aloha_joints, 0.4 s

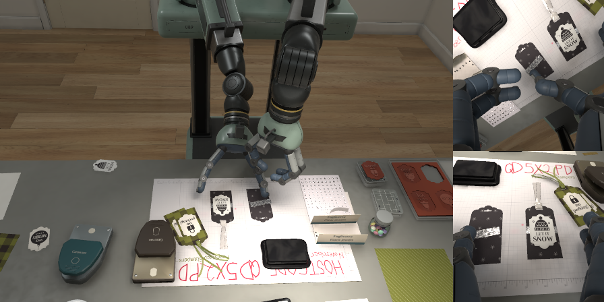R joints -12 65 28 -55 -18 145, 649 -102 38, 83 -7 -56, -1 -99 12, 126, tips 0 -76 145, 12 74 147, -12 74 146. L joints -17 90 221 3 -85 67, 683 -32 121, 8 -8 -99, -63 -77 1, 16, tips 0 17 130, 12 -16 131, -12 -16 131. Torso joints 590. Camera 1225 -173 703, -72 6 -69, 5 100 4
[-0.289, 1.575, 0.221, 0.053, -1.481, 1.174, 0.12, 0.000, 0.017, 0.130, 0.012, -0.016, 0.131, -0.012, -0.016, 0.131, -0.215, 1.139, 0.028, -0.962, -0.309, 2.538, 1.00, 0.000, -0.076, 0.145, 0.012, 0.074, 0.147, -0.012, 0.074, 0.146, 0.590]

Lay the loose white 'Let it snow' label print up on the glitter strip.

[-0.217, 1.600, 0.124, -0.015, -1.265, 1.321, 0.12, 0.000, 0.016, 0.130, 0.012, -0.016, 0.131, -0.012, -0.016, 0.131, -0.215, 1.139, 0.028, -0.965, -0.309, 2.541, 1.00, 0.000, -0.076, 0.146, 0.012, 0.074, 0.146, -0.012, 0.074, 0.146, 0.590]
